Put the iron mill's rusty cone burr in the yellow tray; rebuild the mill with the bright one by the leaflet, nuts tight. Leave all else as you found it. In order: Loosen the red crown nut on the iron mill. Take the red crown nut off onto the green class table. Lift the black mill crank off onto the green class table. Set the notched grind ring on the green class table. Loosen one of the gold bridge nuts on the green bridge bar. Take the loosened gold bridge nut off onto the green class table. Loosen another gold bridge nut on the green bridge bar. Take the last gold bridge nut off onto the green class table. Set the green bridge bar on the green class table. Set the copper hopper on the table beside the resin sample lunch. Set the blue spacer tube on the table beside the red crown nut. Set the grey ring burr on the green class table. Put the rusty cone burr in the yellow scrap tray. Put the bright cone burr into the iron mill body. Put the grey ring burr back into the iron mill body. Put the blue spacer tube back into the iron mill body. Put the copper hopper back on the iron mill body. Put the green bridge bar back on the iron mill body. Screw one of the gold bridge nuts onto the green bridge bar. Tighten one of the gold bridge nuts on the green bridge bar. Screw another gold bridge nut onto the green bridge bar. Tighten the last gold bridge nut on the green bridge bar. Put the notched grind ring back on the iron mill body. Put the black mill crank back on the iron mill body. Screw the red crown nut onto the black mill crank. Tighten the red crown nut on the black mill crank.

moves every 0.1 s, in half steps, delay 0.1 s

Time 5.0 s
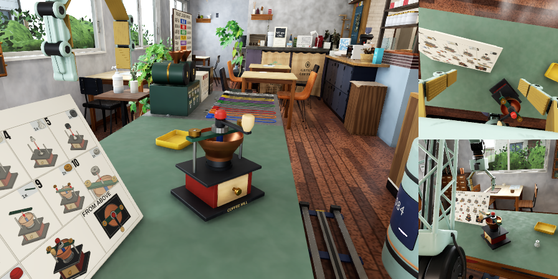C519 R453516381500600500519500598176e557377387

hold
R500490500500510500500
R503476500500526500490
R514464505500546500500
R527464512500564500482
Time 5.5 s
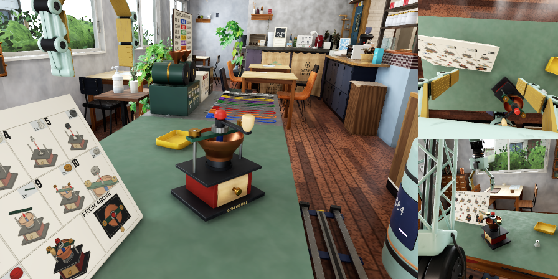C519 R453513381500600500533500595166e558376387

R543472519500572500500
R557484524500574500475
R567494528499576499500
R570498531500576497474
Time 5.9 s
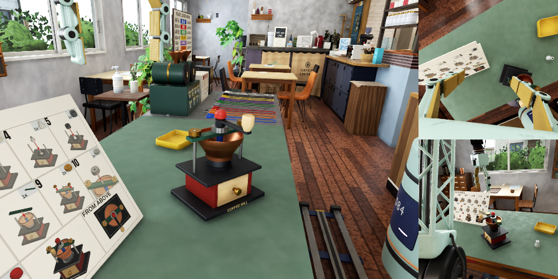C519 R463508386499600500577501563134e568371389

R570500531500574497500
R571500529500574497473
R573498531500574497500
R573498531500574497473
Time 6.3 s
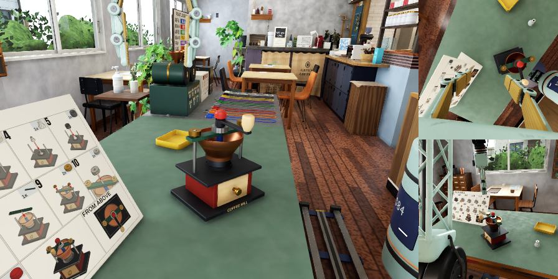C519 R479508392499600500599501511099e580364392

R571500529500576497500
R571500532501576496474
R570500531501574496500
R571500529501574496479
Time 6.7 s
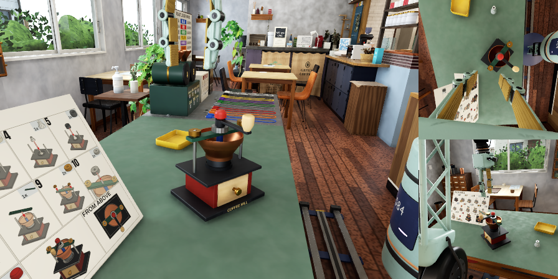C519 R494508399499600500589501455063e592359394

R567504528500574497500
R559512526500574497493
R544524520501570496500
R524538512501566496500
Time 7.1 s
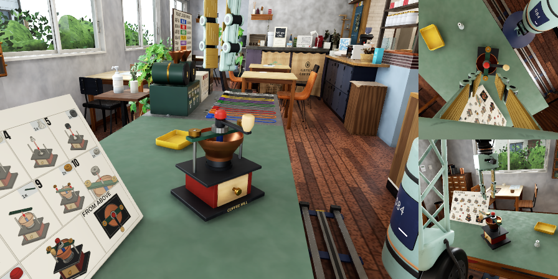C519 R508510405498600499551500414046e603355396

R510542504501546496500
R504536501501522499500
R503522500
R500508500
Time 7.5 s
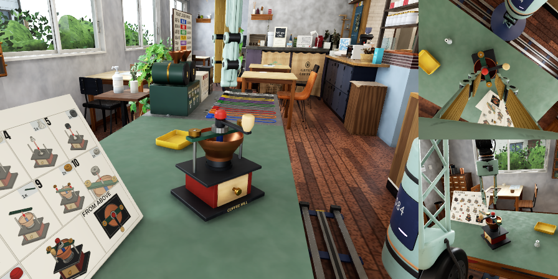C519 R510518406500600500525500403046e600356397

hold
hold
R500502500
R500512503
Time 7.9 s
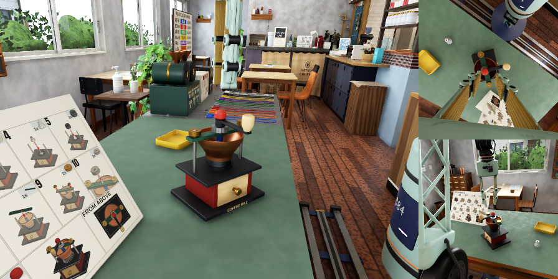C519 R510519406500600500525500403046e599357397

R499524507
R495542511
R492554514
R495560511
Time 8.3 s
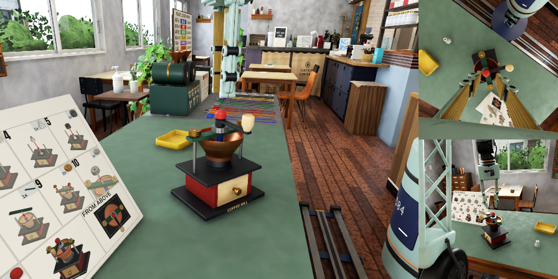C519 R510525408500600500525500403046e595358398

R499556507
R501542501
R500526500
R500510500
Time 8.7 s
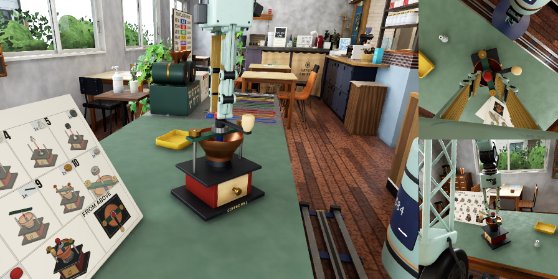C519 R509536409500600500525500403046e586362400

R500504500
hold
R500500500500500500460
R500500500500500500460
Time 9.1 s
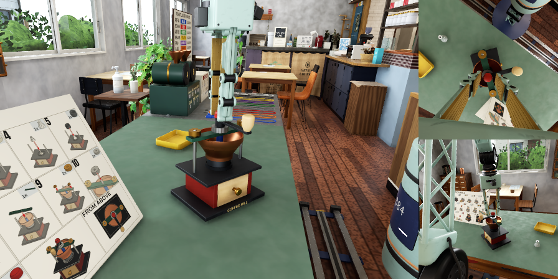C519 R509537409500600500525500403046e585362400

R500500500500500500460
R500500500500500500460
hold
hold
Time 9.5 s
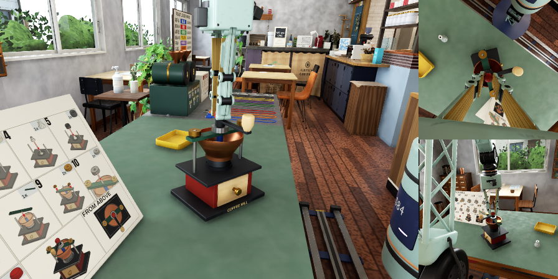C519 R509537409500600500525500403026e585362400

hold
hold
R501498499500468500500
R501498499500434500500
R500498497500418500500
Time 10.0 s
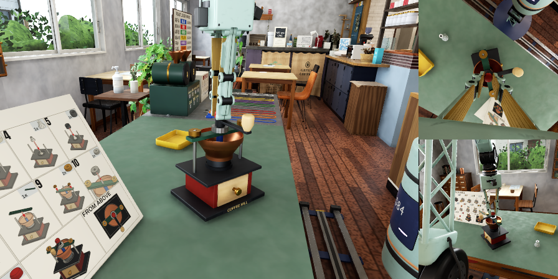C519 R509537409500600500533500406025e585362400

R500498497500418500500
R500498497500420500500
R500498497500420500500
R500498497500420500500
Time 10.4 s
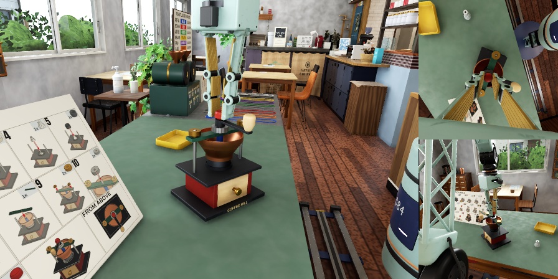C519 R509537409500600500581500441025e585362400

R500498497500420500500
R500498497500420500500
R500498497500420500500
R500498497500420500500
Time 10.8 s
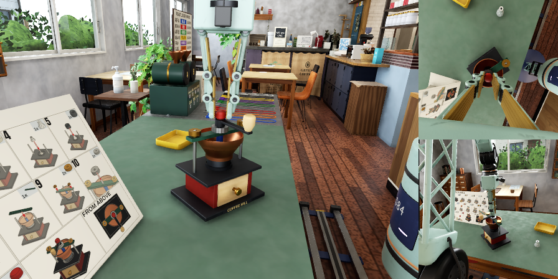C519 R509537409500600500600500497025e585362400

R501498499500420500500
R501498499500420500500
R500498497500420500500
R500498497500420500500
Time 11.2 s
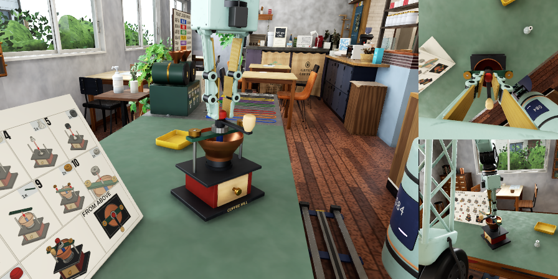C519 R509537409500600500584500554025e585362400

R501498499500420500500
R501498499500420500500
R501498499500420500500
R501498499500420500500
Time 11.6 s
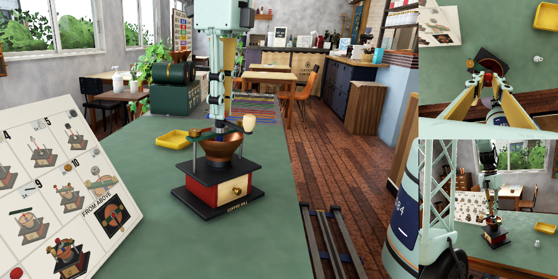C519 R509537409500600500539500592025e585362400

R501498499500420500500
R501498499500420500500
R501498499500420500500
R501498499500420500500
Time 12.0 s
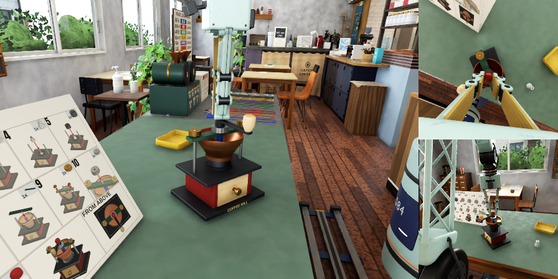C519 R509537409500600500480500598025e585362400

R501498499500420500500
R501498499500420500500
R501498499500420500500
R501498499500420500500
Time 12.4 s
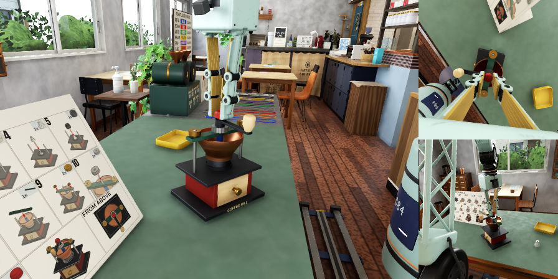C519 R509537409500600500428500570025e585362400

R501498499500420500500
R501498499500420500500
R501498499500420500500
R501498499500420500500
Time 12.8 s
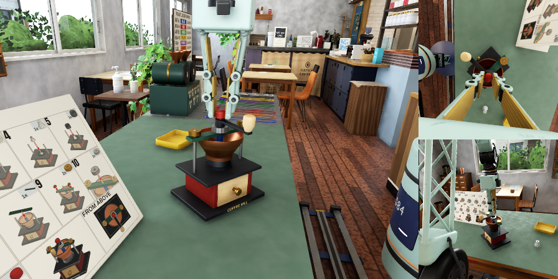C519 R509537409500600500401500517025e585362400

R501498499500420500500
R501498499500420500500
R501498499500420500500
R501498499500420500500
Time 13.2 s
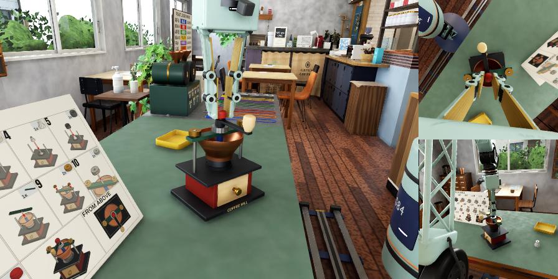C519 R509537409500600500409500458025e585362400

R501500499500420500500
R501500499500420500500
R501498499500426500500
R501500499500454500500
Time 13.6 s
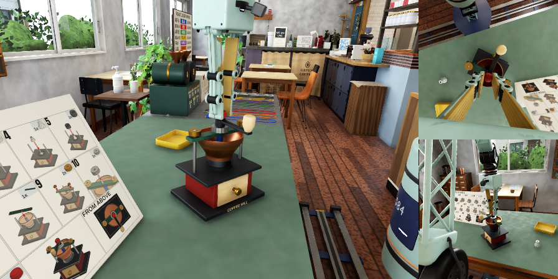C519 R509537409500600500449500414025e585362400

R501500499500482500500
hold
hold
R500500497500500500513
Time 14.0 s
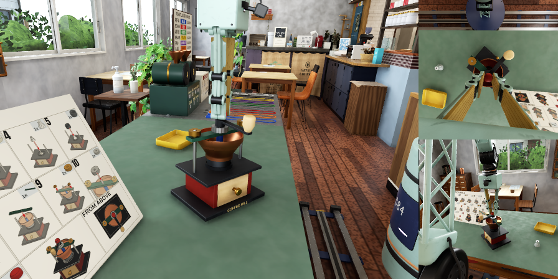C519 R509537409500600500468500405025e585362400

hold
hold
hold
R501498501500506500500
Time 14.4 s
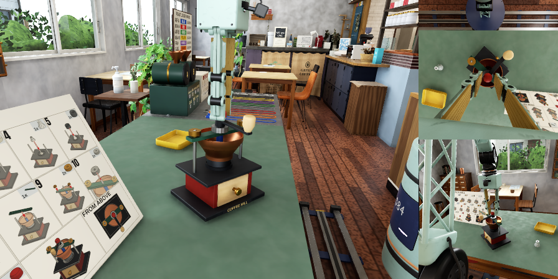C519 R509537409500600500468500405038e585362399

R501500501500536500500
R500500500500566500500
R497500500500580500500
R500500500500582500500
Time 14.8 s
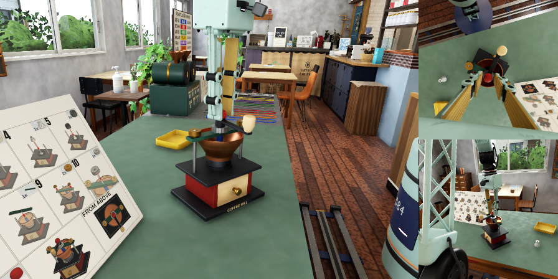C519 R509537409500600500438500421038e585362399

R500500500500582500500
R500500500500582500500
R500500500500582500500
R500500500500582500500
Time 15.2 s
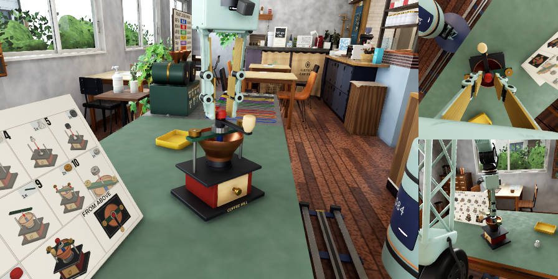C519 R509537409500600500404500472038e585362400

R500500500500582500500
R500500500500582500500
R500500500500582500500
R500500500500582500500
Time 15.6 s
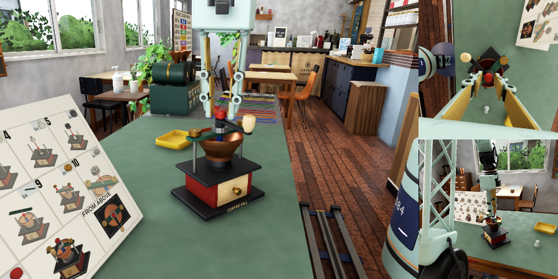C519 R509537409500600500406500534038e585362400

R500500500500582500500
R500500500500582500500
R500500500500582500500
R500500500500580500500
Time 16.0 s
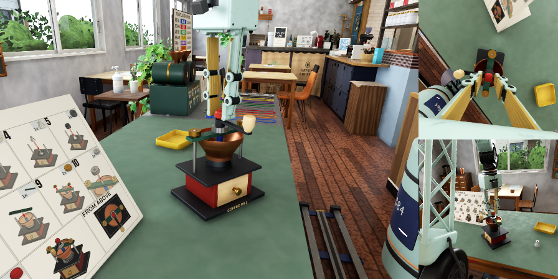C519 R509537409500600500444500583038e585362400

R500500500500582500500
R500500500500582500500
R500500500500582500500
R500500500500582500500
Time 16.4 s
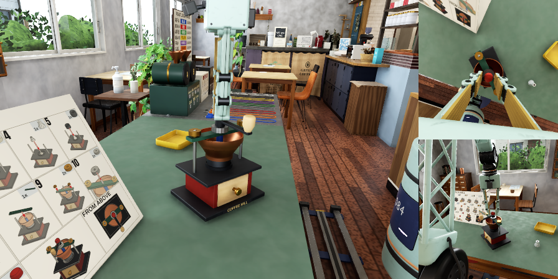C519 R509537409500600500502500600038e585362400

R500500500500582500500
R500500500500582500500
R500500500500582500500
R500500500500582500500
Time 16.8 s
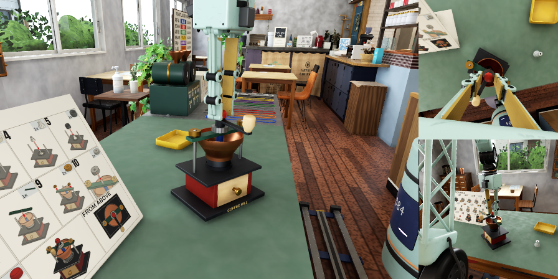C519 R509537409500600500560500580038e585362400

R500500500500582500500
R500500500500580500500
R500500500500580500500
R500500500500582500500
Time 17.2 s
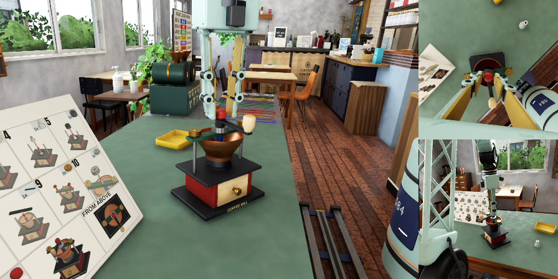C519 R509537409500600500595500530038e585362400

R500500500500582500500
R500500500500582500500
R500500500500582500500
R500500500500582500500
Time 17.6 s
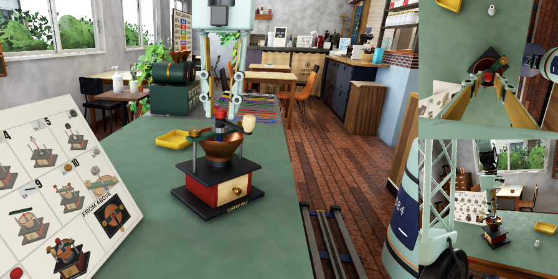C519 R509537409500600500595500468038e585362400

R500500500500582500500
R500500500500582500500
R500500500500580500500
R500500500500554500500
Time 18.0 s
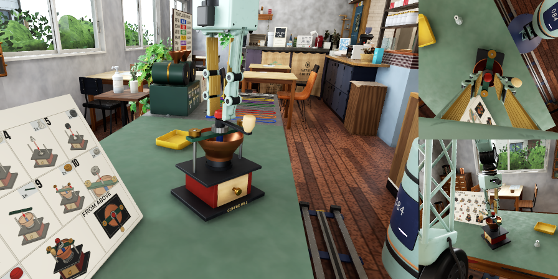C519 R509537409500600500558500419038e585362400

hold
R500500500500502500500
R500500500500500500462
hold
hold
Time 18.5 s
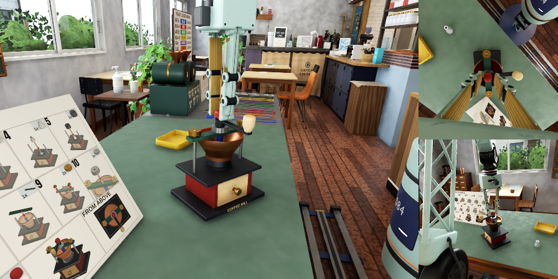C519 R509537409500600500544500410038e585362400

hold
hold
hold
R500500497500498500500
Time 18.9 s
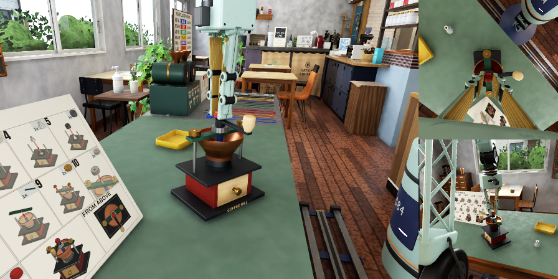C519 R509537409500600500544500410025e585362400

R500500497500472500500
R500500497500438500500
R501500499500420500500
R501500499500416500500
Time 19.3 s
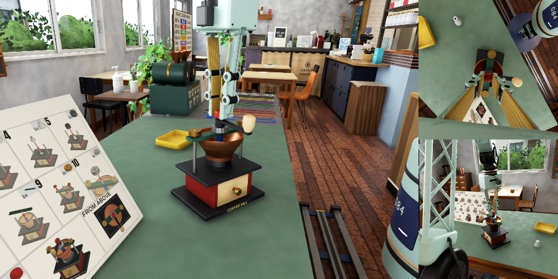C519 R509537409500600500568500427025e585362400

R500500497500416500500
R500500497500416500500
R500500497500416500500
R500500497500416500500
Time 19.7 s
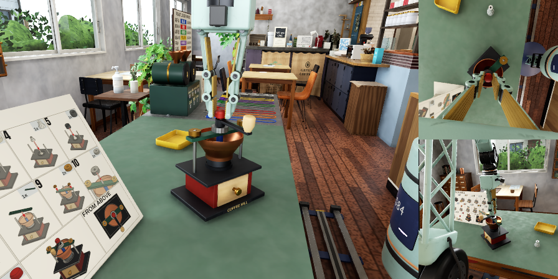C519 R509537409500600500598500481025e585362400

R500500497500416500500
R501500499500416500500
R501500499500416500500
R501500499500416500500
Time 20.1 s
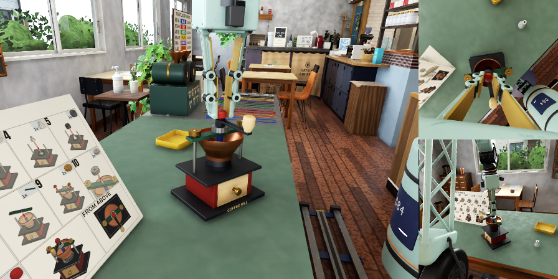C519 R509537409500600500591500542025e585362400

R500500497500416500500
R500500497500418500500
R501500499500418500500
R501500499500416500500
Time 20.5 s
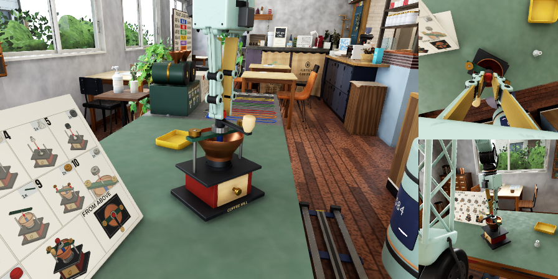C519 R509537409500600500550500587025e585362400

R501500499500416500500
R501500499500416500500
R501500499500418500500
R501500499500416500500
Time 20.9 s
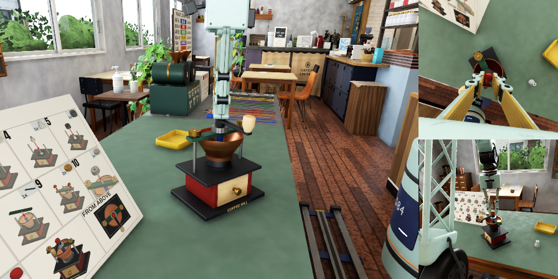C519 R509537409500600500489500599025e585362400

R501500499500416500500
R501500499500418500500
R501500499501418499500
R501500499500418500500
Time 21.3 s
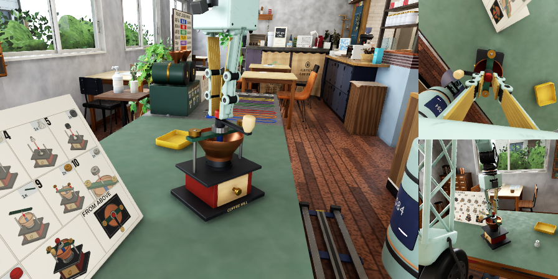C519 R509537409500600500433500574025e585362400

R501500499500418500500
R501500499500416500500
R501500499500416500500
R501500499500418500500
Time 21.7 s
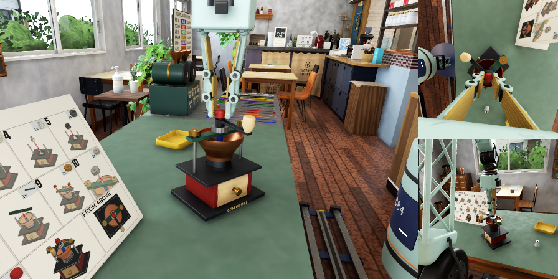C519 R509537409500600500402500520025e585362400

R501500499500418500500
R501500499500418500500
R501500499500418500500
R501500499500418500500
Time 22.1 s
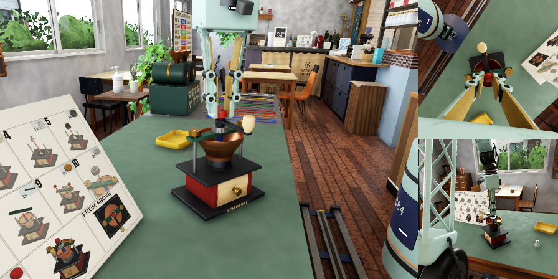C519 R509537409500600500409500460025e585362400

R501500499500418500500
R501500499500416500500
R501500499500418500500
R501500499500440500500
